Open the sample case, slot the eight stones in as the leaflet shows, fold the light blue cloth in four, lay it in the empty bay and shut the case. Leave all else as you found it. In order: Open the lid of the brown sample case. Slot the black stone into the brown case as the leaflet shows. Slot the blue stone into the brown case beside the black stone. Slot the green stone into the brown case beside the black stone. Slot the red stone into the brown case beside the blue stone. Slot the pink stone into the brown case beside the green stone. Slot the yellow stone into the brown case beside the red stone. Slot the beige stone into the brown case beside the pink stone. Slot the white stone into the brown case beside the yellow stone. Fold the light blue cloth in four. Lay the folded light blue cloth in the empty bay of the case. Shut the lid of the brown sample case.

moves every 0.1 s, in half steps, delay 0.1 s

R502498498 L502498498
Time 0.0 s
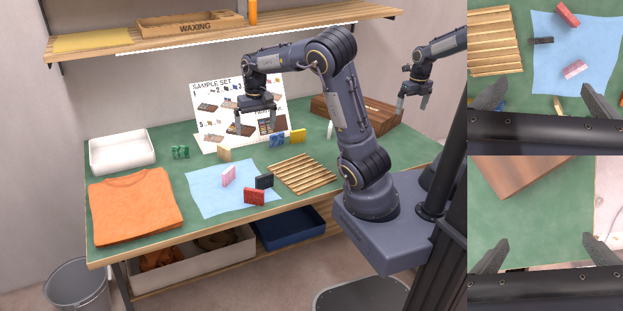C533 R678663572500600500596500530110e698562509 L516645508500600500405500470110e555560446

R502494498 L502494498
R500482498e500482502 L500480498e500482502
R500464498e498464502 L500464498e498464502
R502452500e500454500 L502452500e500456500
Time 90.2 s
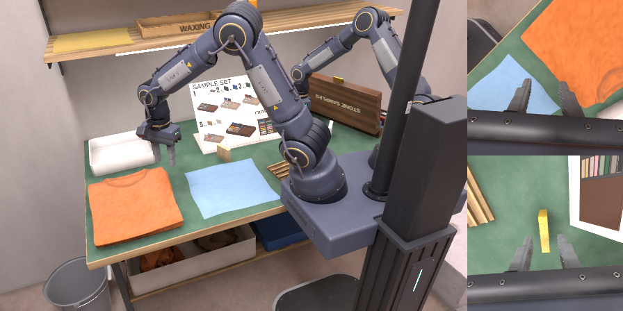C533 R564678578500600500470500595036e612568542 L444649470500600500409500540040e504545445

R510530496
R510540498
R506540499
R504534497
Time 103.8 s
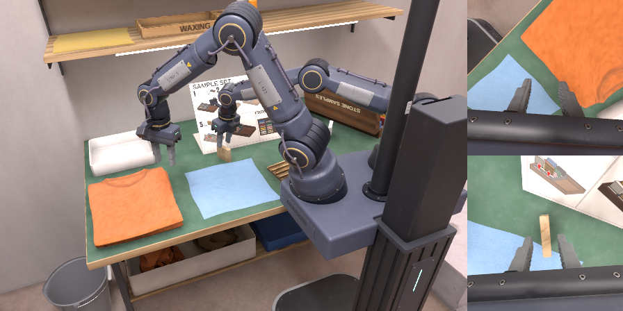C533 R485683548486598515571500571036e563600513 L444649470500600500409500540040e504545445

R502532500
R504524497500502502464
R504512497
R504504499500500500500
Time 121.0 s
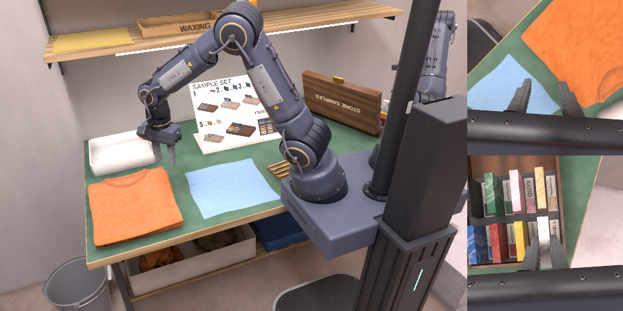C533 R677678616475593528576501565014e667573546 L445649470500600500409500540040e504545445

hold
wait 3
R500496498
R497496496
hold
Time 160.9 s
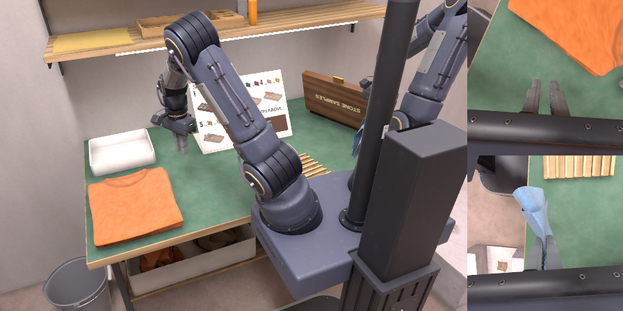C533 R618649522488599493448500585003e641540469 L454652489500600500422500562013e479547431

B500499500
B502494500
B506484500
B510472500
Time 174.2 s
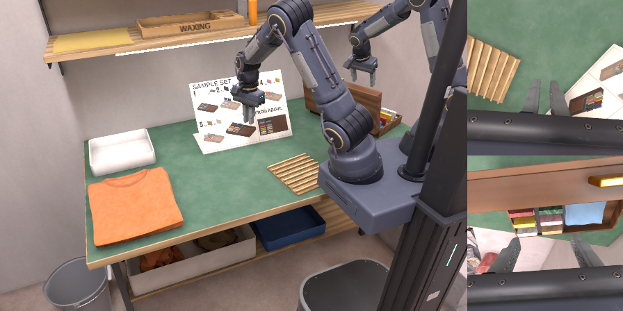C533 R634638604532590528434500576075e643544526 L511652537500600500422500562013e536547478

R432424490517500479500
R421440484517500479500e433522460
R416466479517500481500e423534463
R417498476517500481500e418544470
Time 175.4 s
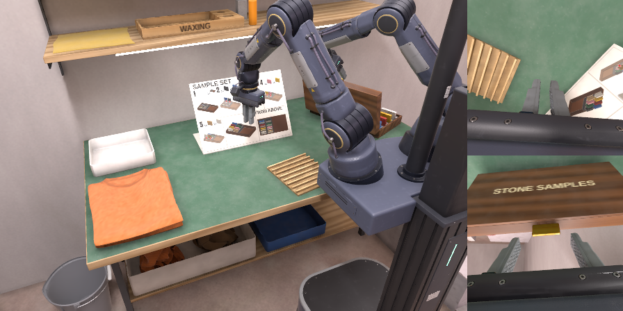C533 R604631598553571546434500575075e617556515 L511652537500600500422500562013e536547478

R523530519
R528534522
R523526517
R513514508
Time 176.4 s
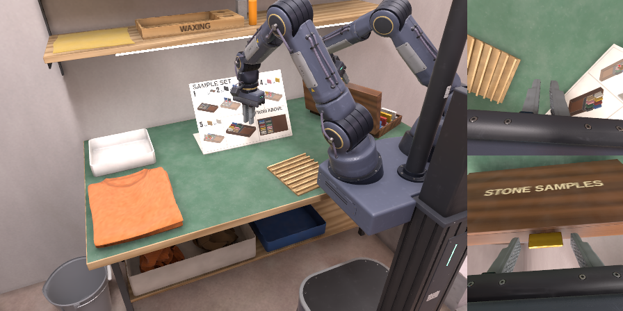C533 R609638603553571546434500575069e616558519 L511652537500600500422500562013e536547478

hold
hold
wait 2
R506498501500500500492
R520492513504500497500
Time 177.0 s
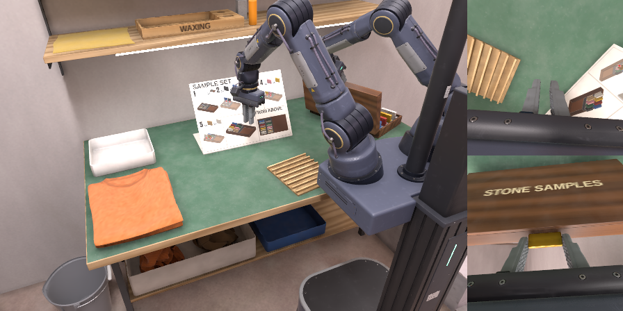C533 R609638603553571547434500575050e616558519 L511652537500600500422500562013e536547478

R539486530507500493500
R558482548509500491500
R572484560510500488500
R581492566512500486500e492518524
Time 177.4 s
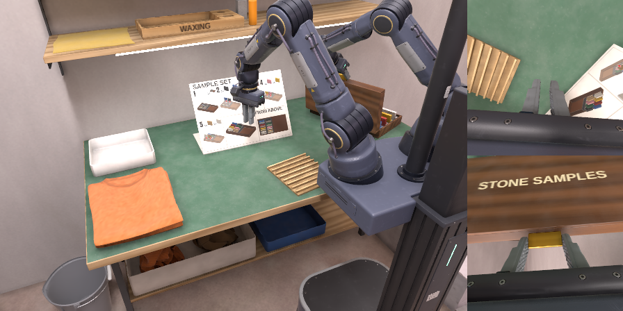C533 R618635610556566549434500575049e618557522 L511652537500600500422500562013e536547478

R579502565512500486500
R577512563510500488500
R577520563507500493500
R574530559502500498500
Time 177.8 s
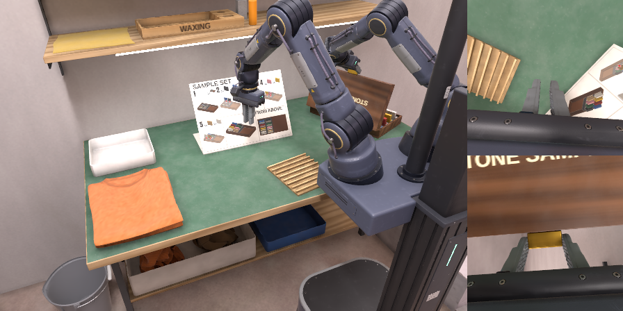C533 R634636624561558554434500575049e617562530 L511652537500600500422500562013e536547478

R572538558497500505500
R567546552489500510500
R560552547484500517500
R553554540481500521500
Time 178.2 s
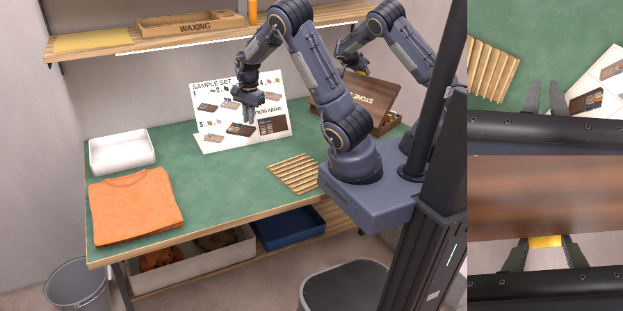C533 R648645637557564550434500575050e626563545 L511652537500600500422500562013e536547478

R546556533477500524500
R538554526478500526500
R534554523476500526500
R529552520476500526500
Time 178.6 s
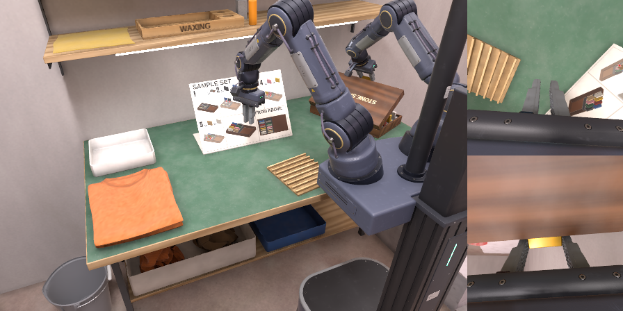C533 R657657645543582538434500575050e644565560 L511652537500600500422500562013e536547478

R527554516478500526500
R522554513478500526500
R520556511478500526500
R517550507479500523500
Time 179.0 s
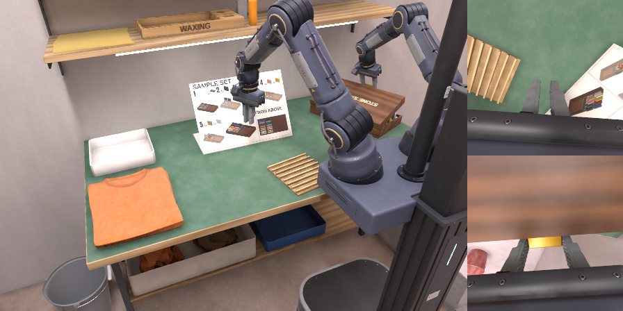C533 R662669649525594522434500575050e659574571 L511652537500600500422500562013e536547478

R513542504483500521500
R510532500488500516500
R508526499490500514500
R506520499492500511500
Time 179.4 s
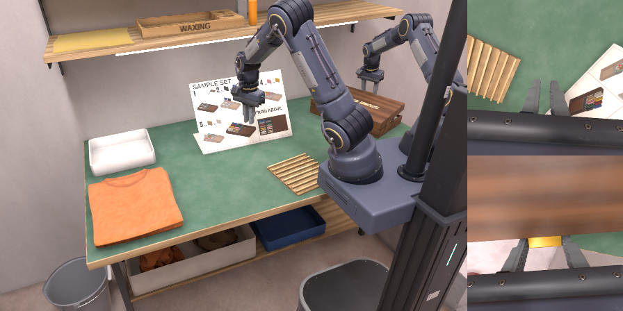C533 R664678651512599510434500575050e667582577 L511652537500600500422500562013e536547478

R506514497495500509500
R506510497497500507500
R506510497497500507500
R506508497497500505500
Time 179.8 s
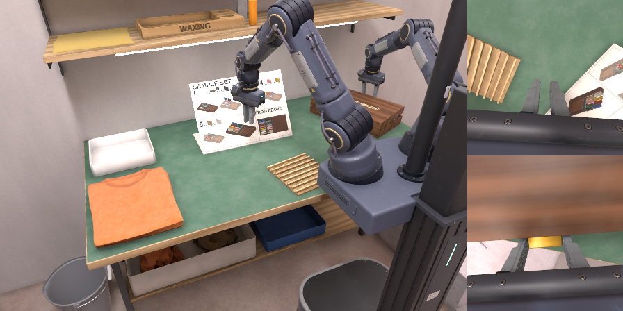C533 R664681651507600505434500575050e669586579 L511652537500600500422500562013e536547478

R506506497497500505500
R503506495499500504500
R503504495499500504500
R503504495499500504500
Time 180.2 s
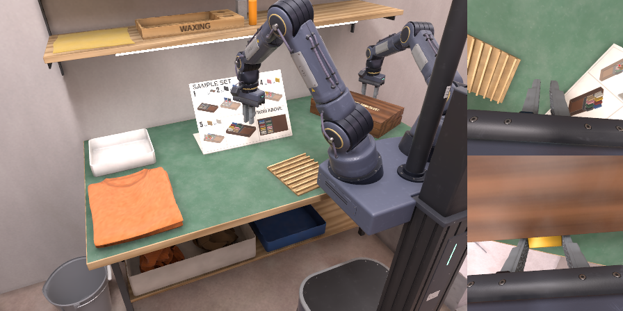C533 R664683651504600503434500575050e670589580 L511652537500600500422500562013e536547478

R503504495499500504500
R503506495497500505500
R503506495
R505504495499500504500
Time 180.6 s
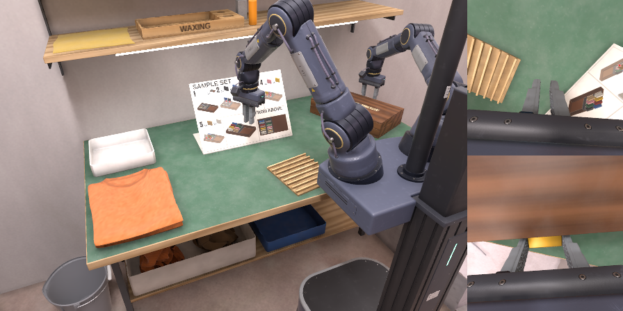C533 R664685651502600501434500575050e671591581 L511652537500600500422500562013e536547478

R505506495499500504500
hold
R503506495498500502500
hold
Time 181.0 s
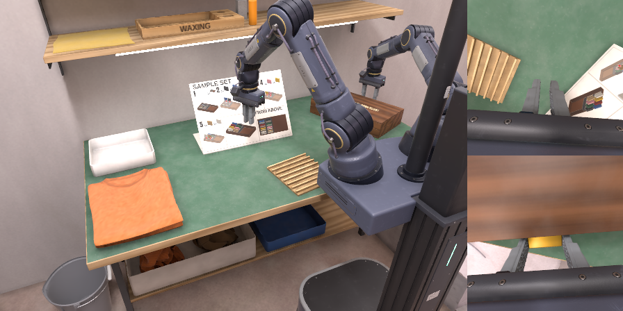C533 R664685651500600501434500575050e672592581 L511652537500600500422500562013e536547478

hold
R502500498500500500500
hold
hold
hold
R502498498
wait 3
R502498498500500500520 L502498498500500500540
L502498498500500500540
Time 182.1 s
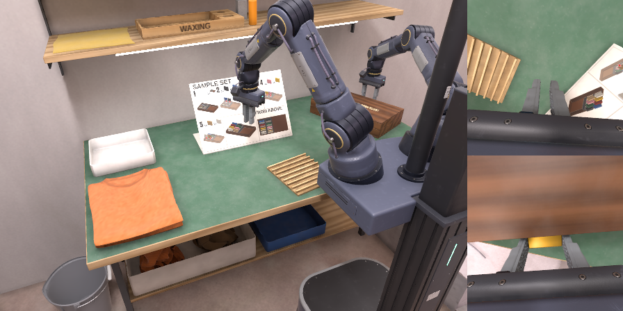C533 R664685651500600500434500575050e672591581 L511652537500600500422500562013e536547478

L502498498500500500540
L500500498500500500540
L500500498500500500532
hold
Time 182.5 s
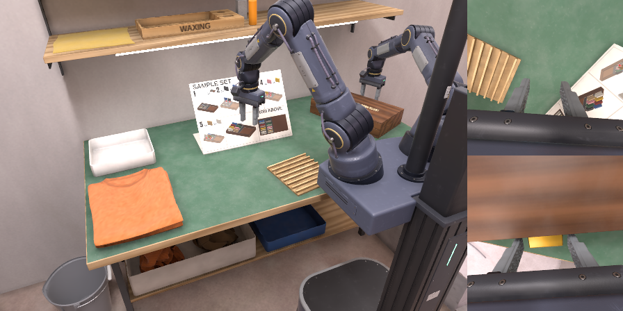C533 R665685651500600500434500575069e672591581 L511652537500600500422500562059e536547478

hold
R500488498
R502470498
R505452491 L502498498
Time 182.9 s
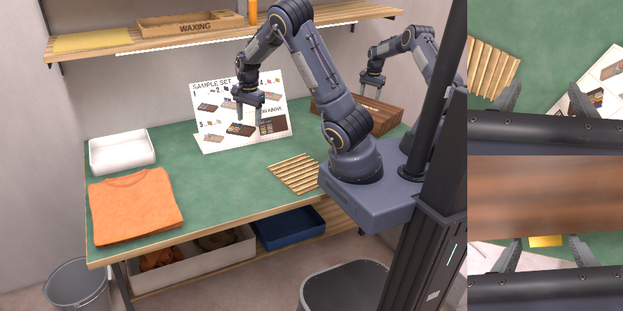C533 R665683651500600500434500575069e672590580 L511652537500600500422500562070e536547478

R507444483
R516452461
R528474433
R537486411
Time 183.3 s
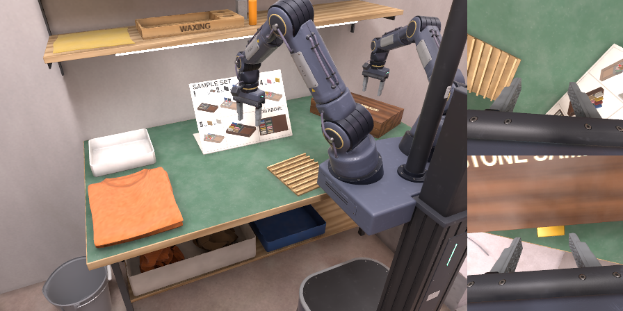C533 R667673645500600500434500575069e675576574 L511652537500600500422500562070e536547478

R538488407
R538486407
R538486407498500500500
R538484405
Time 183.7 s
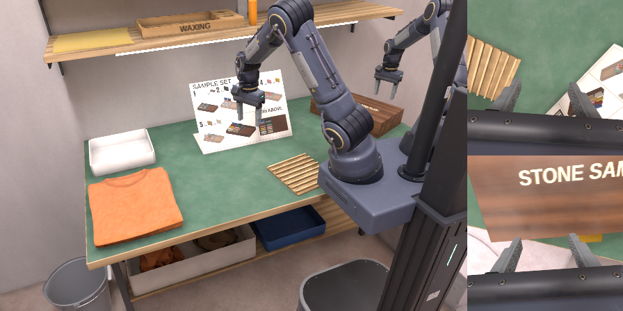C533 R675671625500600501434500575069e682562562 L511652537500600500422500562070e536547478

R538484405
R538484405e521454442
R538484407
R537484409
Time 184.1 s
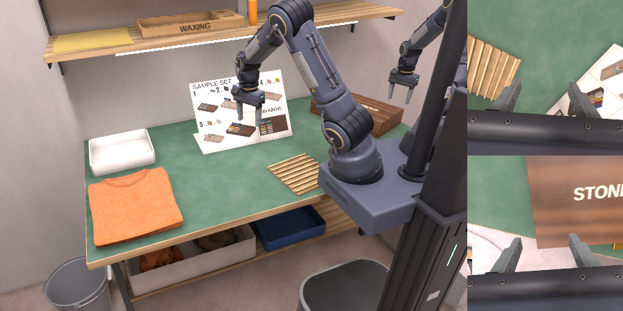C533 R683668604500600500434500575069e688551548 L511652537500600500422500562070e536547478

R536484416
R528488433
R519492453
R510494474
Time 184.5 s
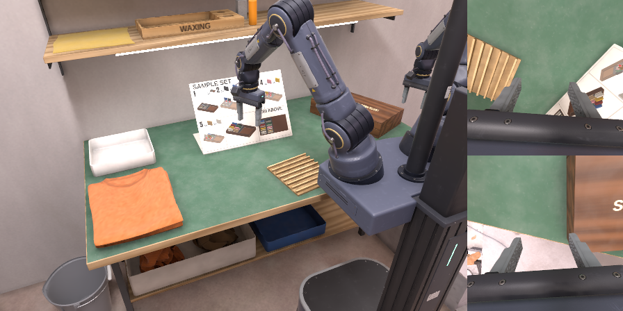C533 R690665588500600500434500575069e693546537 L511652537500600500422500562070e536547478

R504496489
hold
R502500498
hold
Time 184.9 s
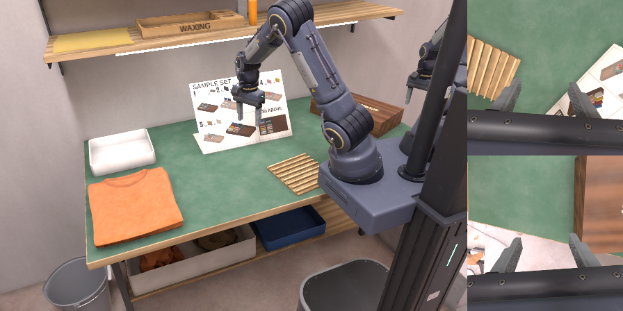C533 R691664586500600500434500575069e693545536 L511652537500600500422500562070e536547478

hold
hold
hold
hold
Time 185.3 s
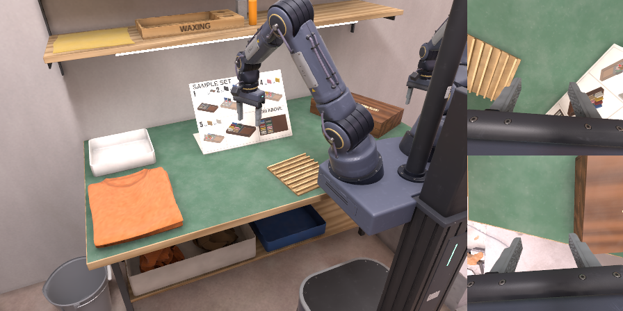C533 R691665586500600500434500575069e693545536 L511652537500600500422500562070e536547478

hold
hold
hold
hold
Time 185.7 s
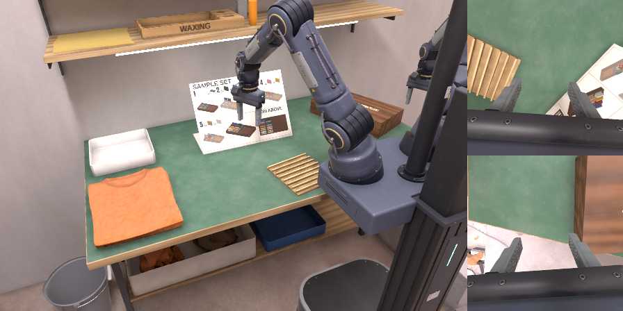C533 R691665586500600500434500575069e693545536 L511652537500600500422500562070e536547478

done
